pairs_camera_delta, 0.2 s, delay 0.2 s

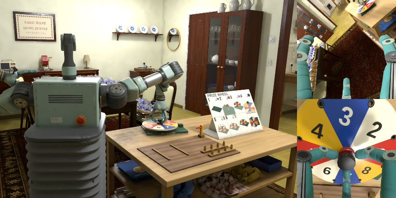R 77 153 1764, -2 98 21, 99 0 11, 38, tips 0 -27 132, 24 13 132, -23 14 132. L -723 -93 1623, 81 27 52, 40 40 -82, 142, tips 0 82 147, 71 -41 147, -71 -41 147. Base. Camera 572, 2 -98 -20

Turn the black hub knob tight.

R: position x=+0 y=+0 z=+0 rotation rx=+0.9 ry=-46.1 rz=-9.8 grip=-9 thumb thumb_x=+0 thumb_y=+5 thumb_z=+0 index index_x=-4 index_y=-2 index_z=+0 middle middle_x=+3 middle_y=-2 middle_z=+0 | L: position x=+0 y=+0 z=+0 | base forward=+0 left=+0 turn_left=+0.0
